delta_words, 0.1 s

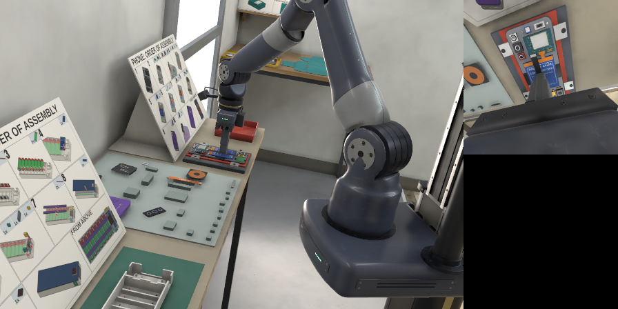R 52 550 1349, 0 100 0, 18 0 98, 0. Base. Camera 584, 5 39 92, 99 -14 0

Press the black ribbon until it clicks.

R down 7 tipaway 0 open 1 B500500500
